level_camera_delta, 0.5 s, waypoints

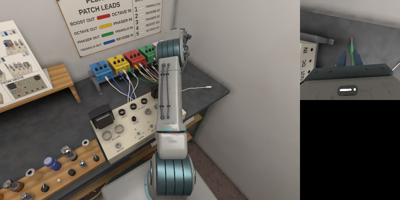R 208 594 849, 22 94 27, 76 1 -65, 23. Base. Head -30 50. Camera 666, 0 76 65, 100 0 0

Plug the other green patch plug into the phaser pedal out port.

R510535504500506500500
